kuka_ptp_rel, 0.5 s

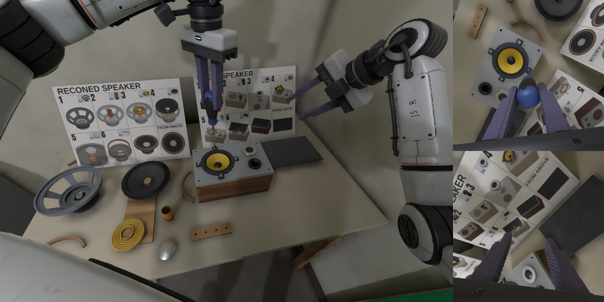R joints 63 3 -19 72 -136 96 55, 652 -34 250, 37 51 -78, -27 -74 -62, 57. L joints 108 31 -89 73 -78 104 -161, 536 196 291, 0 0 -100, 42 91 0, 33. Torso joints 366. Base. Head 18 46. Camera 146 25 536, 66 22 -72, 31 -95 0

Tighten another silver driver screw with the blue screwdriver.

R: PTP_REL {A1 -0.05, A2 0.03, A3 0.02, A4 0.16, A5 0.01, A6 0.06, A7 0.05}
L: PTP_REL {A1 1.99, A2 0.07, A3 -2.96, A4 0.01, A5 2.22, A6 -1.39, A7 44.72}
L: GRIP(1.1)
